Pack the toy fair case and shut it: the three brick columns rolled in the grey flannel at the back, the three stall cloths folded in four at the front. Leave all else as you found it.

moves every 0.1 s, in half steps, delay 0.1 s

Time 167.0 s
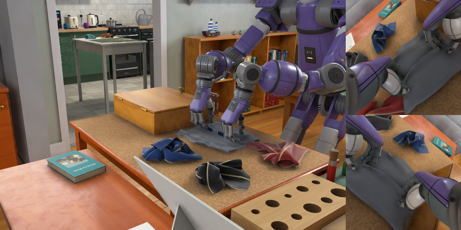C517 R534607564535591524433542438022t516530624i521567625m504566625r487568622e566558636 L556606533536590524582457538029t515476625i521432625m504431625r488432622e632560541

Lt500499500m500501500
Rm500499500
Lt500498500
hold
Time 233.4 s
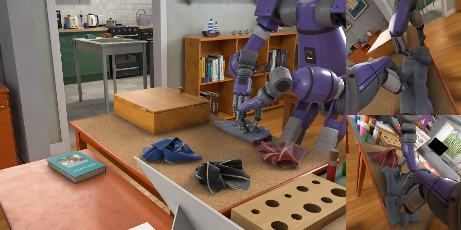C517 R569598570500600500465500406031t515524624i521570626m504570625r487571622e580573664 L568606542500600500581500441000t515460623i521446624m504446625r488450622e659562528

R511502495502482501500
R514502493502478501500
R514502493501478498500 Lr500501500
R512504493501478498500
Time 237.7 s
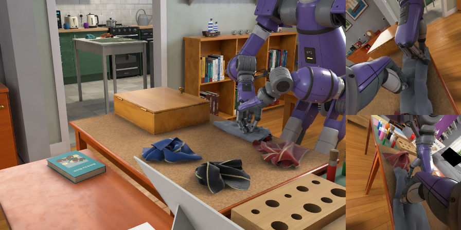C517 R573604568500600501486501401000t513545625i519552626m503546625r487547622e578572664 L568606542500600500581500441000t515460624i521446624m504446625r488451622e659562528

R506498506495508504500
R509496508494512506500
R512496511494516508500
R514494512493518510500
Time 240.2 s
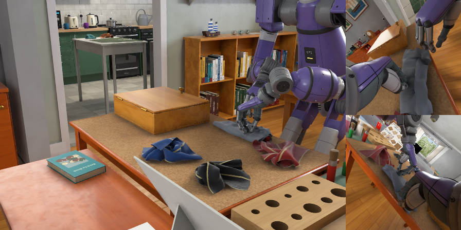C517 R580602577484598489440482422017t514530624i522563626m504563626r487563622e605581673 L568606542500600500581500441000t515460624i521446624m504446625r488451622e659562528

R478476504507516486500i500504500
R473480504506516487500e483500467
R472484503507514490500t501500500i499499500
R468490500506512492500
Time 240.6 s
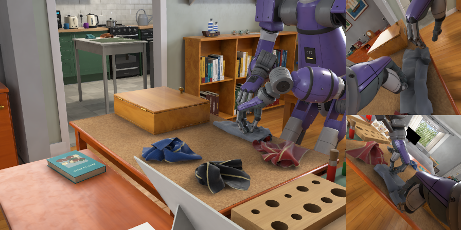C517 R575598578492600495431491429024t514527624i522567626m504566625r487566622e603582666 L568606542500600500581500441000t515460624i521446624m504446625r488451622e659562528

R466496501504512493500
R464500500503512495500
R462500499502512497500
R465500498502512497500
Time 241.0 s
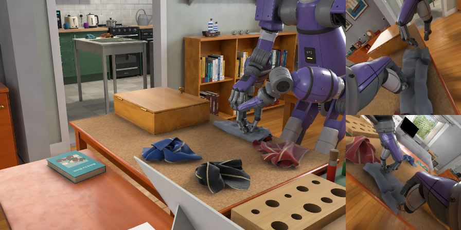C517 R568597578496600498424496435023t515527624i521566626m504566625r487566622e600581662 L568606542500600500581500441000t515460624i521446624m504446625r488451622e659562528

R464500500502512497500e473492489
R462500499501512496500e458488494
R464502500502512497500e464490493 Li500499501
R471500500502510497500
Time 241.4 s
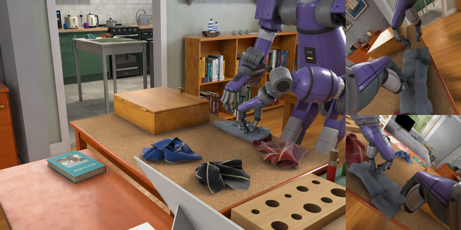C517 R560597578499600500419499442023t515527624i521566626m504566625r487566622e594580660 L568606542500600500581500441000t515460624i521447624m504446625r488451622e659562528

R479500498501508498500
R488500499 Lt500501500
hold
hold
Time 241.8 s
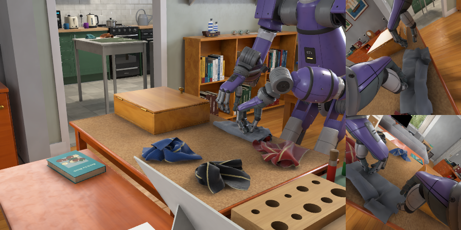C517 R557597578500600500417500444023t515527624i521566626m504566625r487566622e593579659 L568606542500600500581500441000t515460624i521447625m504446625r488451622e659562527

hold
R504500498502500497500
R509502494503500495500
R514504490506500492500e494496484
R517504489507498490500e487494484
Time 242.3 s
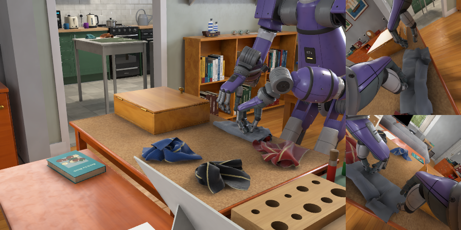C517 R559597577503600502417504444023t515527624i521566626m504566625r487566622e592579657 L568606542500600500581500441000t515460624i521447625m504446625r488451622e659562527

R518504491507498490500e484492484
R519506489508500488500e485494483 Lm500501500
R519506489508500488500e485492480
R518504488508500488500e486492481
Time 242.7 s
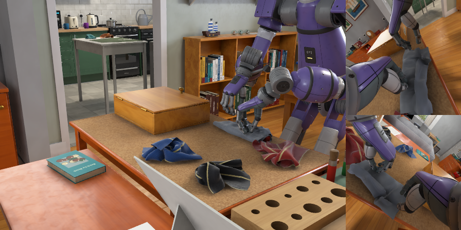C517 R563598575511599508418513444023t515527624i521566626m504566625r487566622e589578653 L568606542500600500581500441000t515460624i521447625m504446625r488451622e659562528

R518506488508500488500e486492481
R519506489507500490500e488492482
R516508491506500492500e489494488
R513508494504500493500e488494492
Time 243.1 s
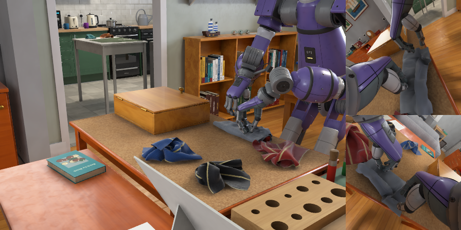C517 R567600573518598512419522445023t515527624i521566626m504566625r487566622e587576650 L568606542500600500581500441000t515460624i521447625m504446625r488451622e659562528

R509512497503500495500e488496499
R506512499e489496505
R504514498e490496508
R504516501e489496509
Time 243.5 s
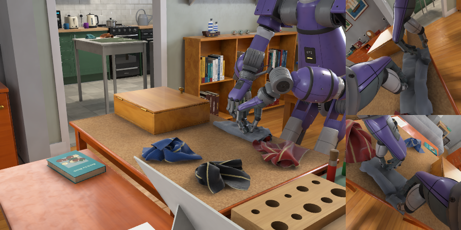C517 R569602572520597514420524446023t515527624i521566626m504566625r487566622e584575650 L568606542500600500581500441000t515460624i521447625m504446625r488451622e659562528

R503516502e488496511
R502514501e489496509
R501514498
R500514500
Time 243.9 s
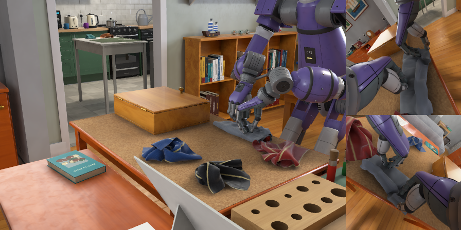C517 R570605573520597514420524446023t515527624i521566626m504566625r487566622e583574652 L568606542500600500581500441000t515460624i521447625m504446625r488451622e659562528

R500510500
R500508500
hold
hold
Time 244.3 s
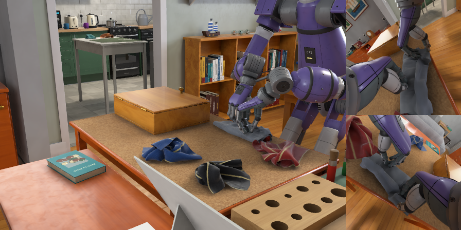C517 R570607573520597514420524446023t515527624i521565626m504566625r487566622e583575652 L568606542500600500581500441000t515460624i521447625m504446625r488451622e659562528

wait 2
Rt500502500i500497500m500498500r500498500
Rt500505500i500494500m500495500r500495500
Rt500505500i500494500m500495500r500495500
Rt500505500i500494500m500495500r500495500
Rt500505500i500494500m500495500r500495500
